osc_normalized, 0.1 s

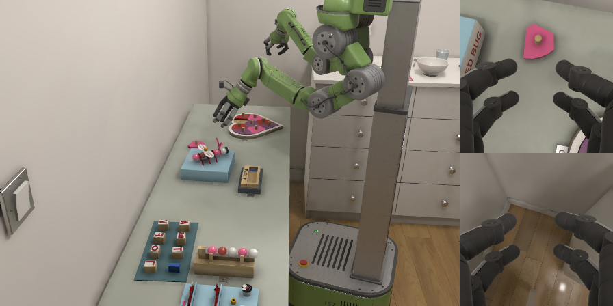R 507 -559 213, 37 -53 -77, -82 -57 0, 35, tips 18 -26 146, 18 26 146, -18 26 147, -18 -26 147. L 514 147 117, 53 24 -81, 41 -91 0, 36, tips 18 25 146, 18 -26 146, -18 -26 147, -18 26 147. Base. Camera -197 1839 899, 33 -83 -45, -93 -36 -1

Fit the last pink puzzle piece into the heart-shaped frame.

[-0.007, -0.004, 0.001, 0.000, 0.000, 0.000, 0.44, 0.000, 0.000, 0.000, 0.000, 0.000, 0.000, 0.000, 0.000, 0.000, 0.000, 0.000, 0.000, -0.005, -0.003, 0.003, 0.000, 0.000, 0.000, 0.44, 0.000, 0.000, 0.000, 0.000, 0.000, 0.000, 0.000, 0.000, 0.000, 0.000, 0.000, 0.000, 0.023, 0.008, 0.000]
